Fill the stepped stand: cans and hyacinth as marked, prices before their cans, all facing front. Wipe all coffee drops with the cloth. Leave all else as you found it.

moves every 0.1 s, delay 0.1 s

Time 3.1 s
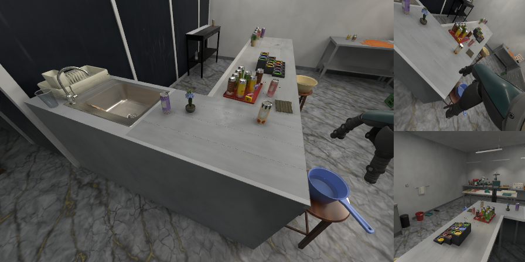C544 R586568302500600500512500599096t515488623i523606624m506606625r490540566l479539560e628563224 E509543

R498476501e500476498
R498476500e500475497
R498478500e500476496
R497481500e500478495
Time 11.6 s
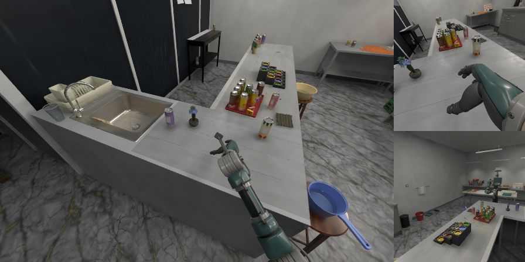C544 R528644370457571556579500561087t515496624i524598626m506598625r490540566l478539560e563636256 E509543

B550534500
B552536500
B554537501
B554537501
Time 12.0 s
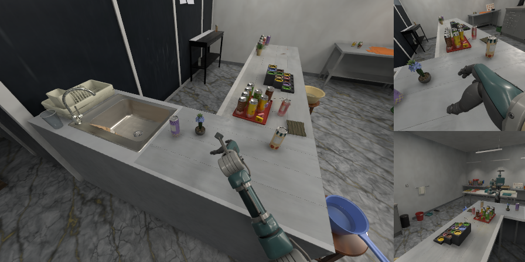C544 R528644370457571556579500561087t515496624i524598626m506598625r490540566l478539560e563636255 E509543

B553537501
B551535500
B548533500
B543529500
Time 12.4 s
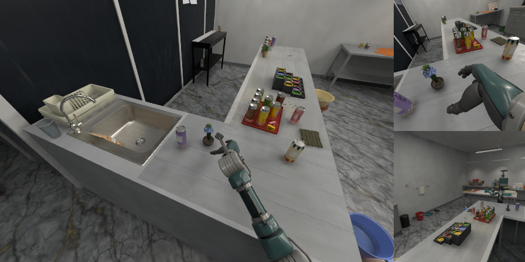C544 R528644369457571556579500561087t515496624i524598626m506598625r490540566l478539560e565636252 E509543

B538526501
B531521501
B524516500
B516511500
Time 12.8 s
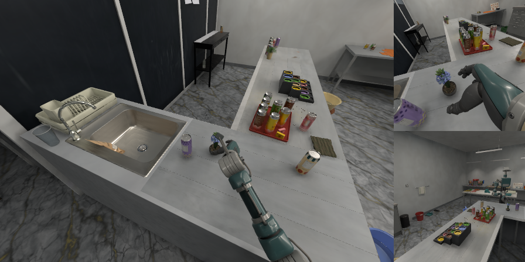C544 R529644369457571556579500561087t515496624i524598626m506598625r490540566l478539560e564636254 E509543

B508506500
hold
hold
hold
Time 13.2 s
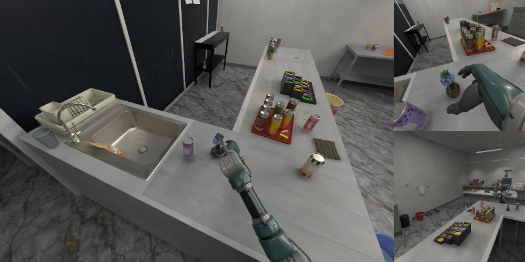C544 R528644369457571556579500561087t515496624i524598626m506598625r490540566l478539560e564636254 E509543

hold
hold
hold
hold
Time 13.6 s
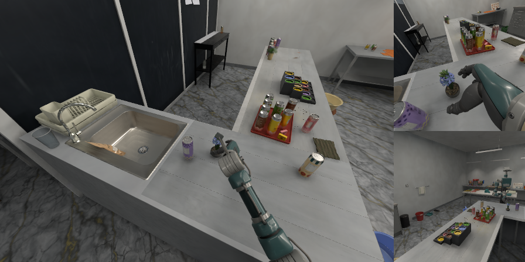C544 R528644370457571556579500561087t515496624i524598626m506598625r490540566l478539560e564636255 E509543

hold
hold
R502490504501500501500
R505484509503500502500
R510493518508500506500
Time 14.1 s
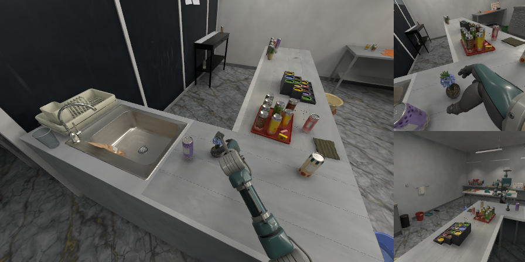C544 R529641372456569557579500561087t515496624i524598626m506598625r490540566l478539560e564635257 E509543

R514512522512501509500
R512531516512501508500
R505543506509501506500e498506487
R500547500505500503500e501503491
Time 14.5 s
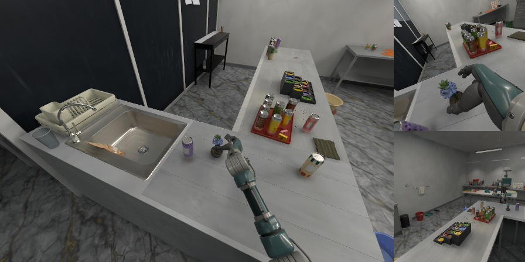C544 R533648379450556566580500560087t515496624i524598626m506598625r490540566l478539560e563636254 E509543

R499543499e498502495
R499534499e492503497
R498525498e491503498
R499513498e495501499
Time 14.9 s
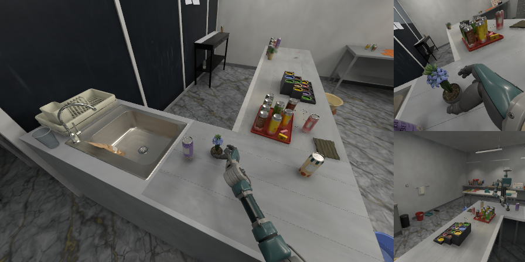C544 R533664379449553568580500560087t515496624i524598626m506598625r490540566l478539560e562637252 E509543

Re499500500
hold
hold
R497505507
R494511514
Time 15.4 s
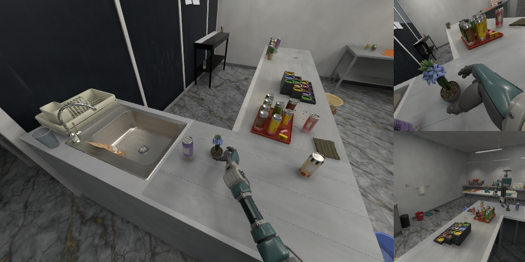C544 R533666379449553568580500560087t515496624i524598626m506598625r490540566l478539560e560638252 E509543

R490517519
R488520519t500503500i500498500m500497500
R488518516t500509500i500492500m500492500
R490513511t500512500i500489500m500488500
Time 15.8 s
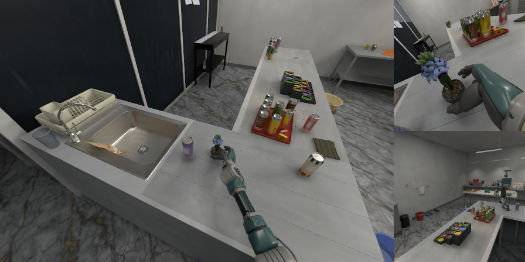C544 R530674387449553568580500560083t515498624i524596626m506596625r490540566l478539560e551636260 E509543

R494507505t500512500i500489500m500488500
Rt500501500i499500500m500499500
R499500499t500505500i499499500m500500499r500500499l500500499
Rt500511500i499496500m500497499r500500497l501500497
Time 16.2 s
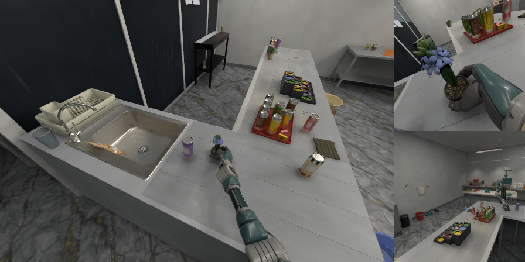C544 R528676389449553568580500560067t516506624i524589626m506587625r490540566l478539560e549635262 E509543

R499500499500500501500t500515499i500493500m500494499
Rt500513500r500500497l501501497
Rt501514499i500491500m500492500r500500497l501500497
Rt501514499i499490500r500500497l500500498
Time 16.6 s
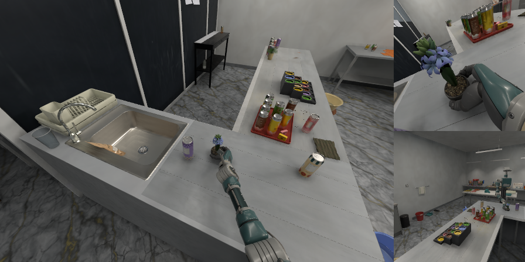C544 R528676389449553568580501560063t515509625i524588625m506586625r490540563l479540556e549635262 E509543

Rr500500497l500500498
Rt501515499i499491500m500493499r500500497l500500498 E494501
E475502
Rr500501498l500501498 E447505
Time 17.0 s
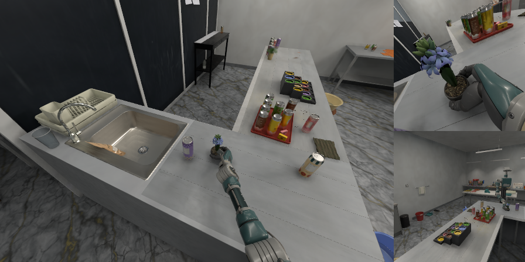C544 R526676389448553567579500561063t515508624i524587626m506585625r490540559l479540554e548635262 E508543

E414508
E384511
Rr500501499l500501499 E359513
E343514
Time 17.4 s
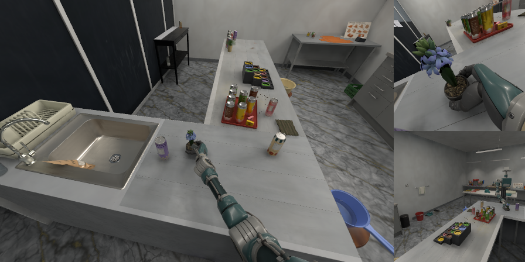C546 R470676388428553545554500584063t515508624i524587626m506585625r490541558l478541552e534634276 E488545

E335515
Ri499492500r499501499 E338514
E350513
E371511
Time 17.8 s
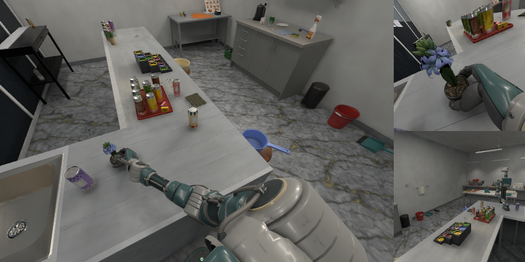C549 R377674333416553491489500599063t515508624i524587626m506585625r490542556l478541551e497633285 E450548

E399509
E434506
hold
hold
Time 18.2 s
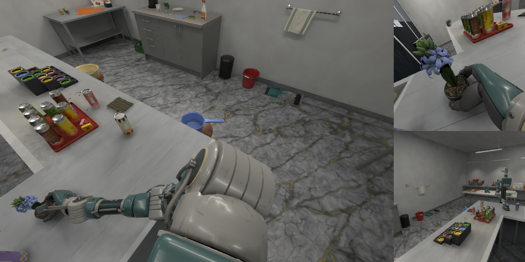C551 R346673274426553458450500587063t515508624i524587626m506585625r490542556l478542551e475632279 E426550

hold
hold
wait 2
R500497499
R500488499
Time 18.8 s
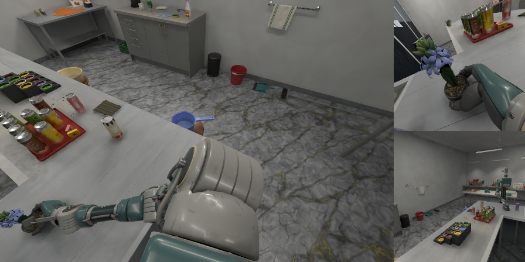C551 R345673269428553455448500585063t515508624i524587626m506585625r490542556l478542551e473632278 E424551

R500475499e501498514
R500461499t502516499r500501499e502498519
R501452500e501496520
R501447499e498495518
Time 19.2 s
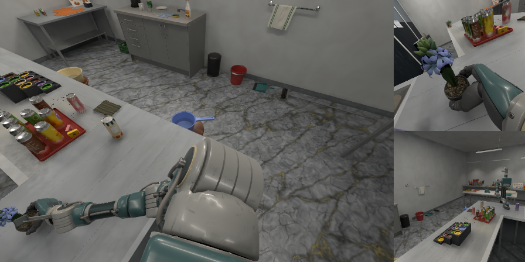C551 R345665269428553455448501585063t515508624i523587626m506585625r490542556l478542551e474632282 E424551

R500445498e495493518
R500449498e491490523
R500456499e490488523
R500466499e492490516
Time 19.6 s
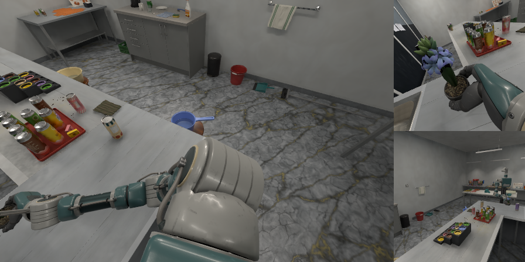C551 R345642269428553455448501585063t516508624i523587626m506585625r490543556l478542551e472628292 E424551

R501475498e494494507
R501486499e497497503
R501494499500500501500e498498501
hold
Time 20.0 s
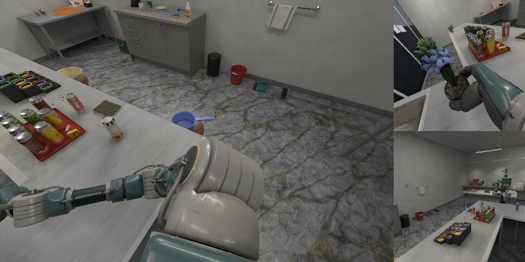C551 R345633269428553455447501585063t516508624i523587626m506585625r490543556l478542551e470627294 E424551

hold
hold
hold
B499499500
B498497501
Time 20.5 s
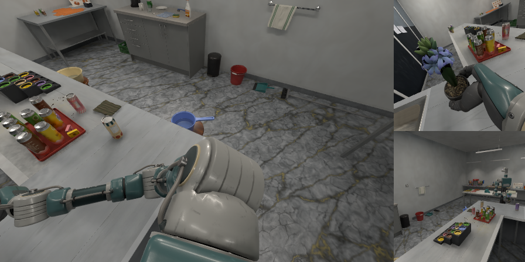C551 R345634269428553455448500585063t516508624i523587626m506585625r490543556l478542551e471627294 E424551

B497494502
B495491503
B493488504
B490485505
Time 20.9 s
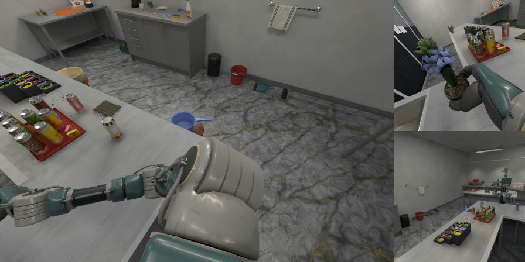C551 R345634269428553455448500585063t516508624i523587626m506585625r490543556l478542551e471627295 E424551

B489482506
B487479507
B486476508
B484474509
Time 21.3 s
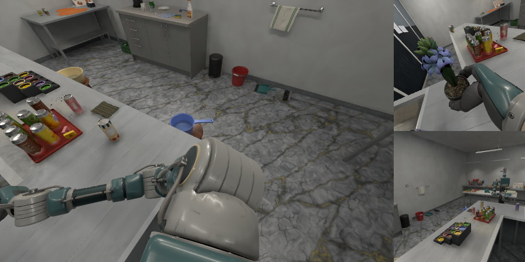C551 R345634269428553455448500585063t516508624i523587626m506585625r490543556l478542551e472627296 E424551

B482471510
B480468511
B479465512
B478463512
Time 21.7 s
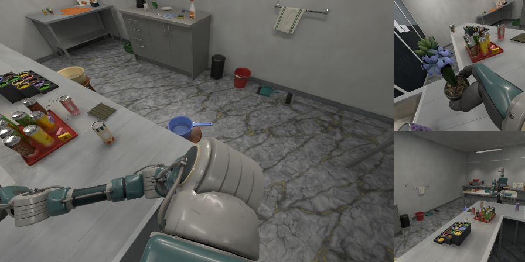C551 R345634269428553455448500585063t516508624i523587626m506585625r490543556l478542551e471627295 E424551

B476460513
B475458514
B473455515
B472453516
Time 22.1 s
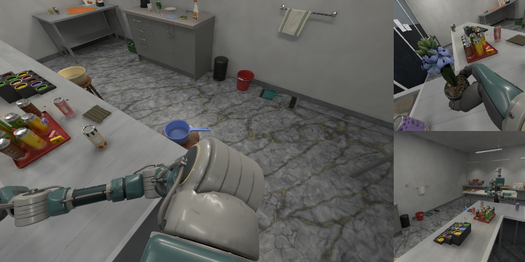C551 R345634269428552455448500585063t516508624i523587626m506585625r490543556l478542551e472627296 E424551

B471451517
B470450517
B469448517
B467446518
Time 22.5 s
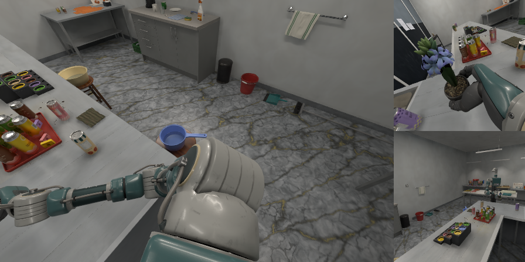C551 R345634269428553455448500585063t516508624i523587626m506585625r490543556l478542551e472627296 E424551

B467444519
B466443520
B465442520
B464440520
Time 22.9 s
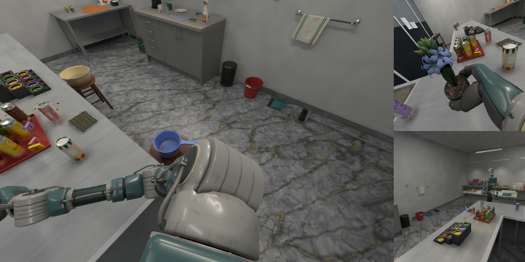C551 R345633269428552455448500585063t516508624i523587626m506585625r490543556l478542551e473627296 E424551

R501499498 B464439520
B464438520
B464438521
B463438521
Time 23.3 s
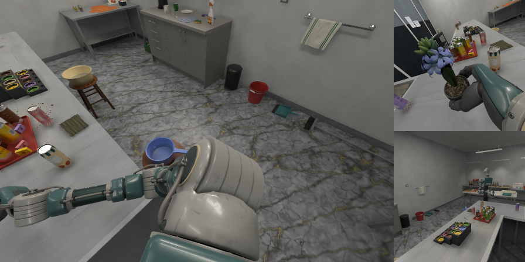C551 R345634269428552455448500585063t516508624i523587626m506585625r490543556l478542551e472627297 E424551

B463437522
B462437521
B462436521
B462437521
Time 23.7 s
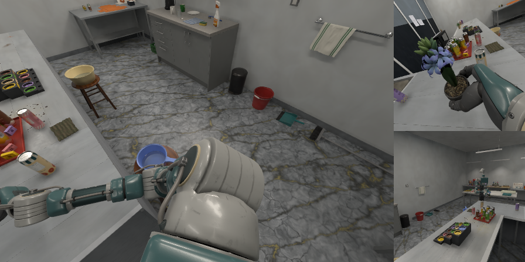C551 R345634269428552455448500585063t516508624i523587626m506585625r490543556l478542551e473627297 E424551

B463437521
B463437521
B463438521
B463438521
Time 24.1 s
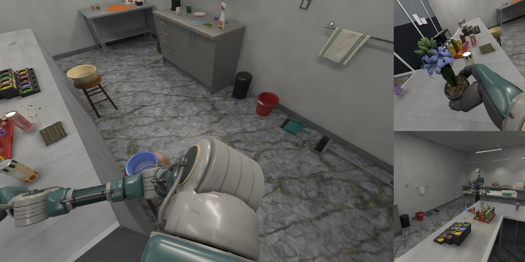C551 R344634269428553455448500585063t516508624i523587626m506585625r490543556l478542551e472627296 E424551

B464439521
B465440520
B466442520
B466443519
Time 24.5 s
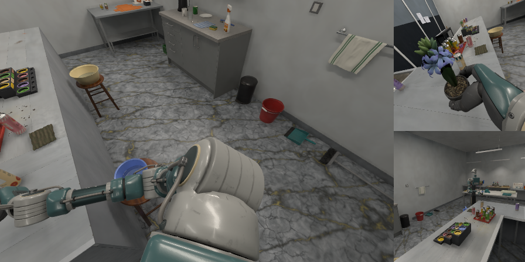C551 R344634269428552455448500585063t516508624i523587626m506585625r490543556l478542551e472627296 E424551

B467444519
B467446518
B468447518
B469449517
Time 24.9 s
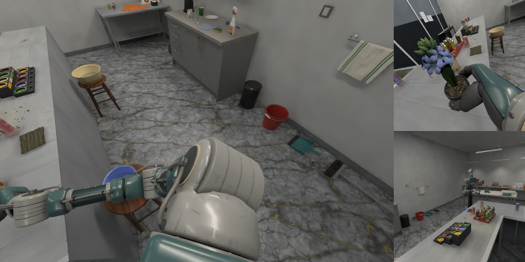C551 R344634269428552455448500585063t516508624i523587626m506585625r490543556l478542551e472627296 E424551

B471451517
B472454516
B474455515
B475457514
